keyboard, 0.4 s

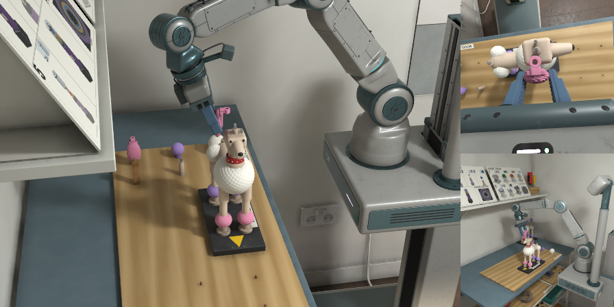R -31 721 1288, 36 93 8, 13 3 -99, 34. Camera 1037, 0 53 85, 100 0 0

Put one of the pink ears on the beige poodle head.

> d2 f16 s1 k1 q2 x34
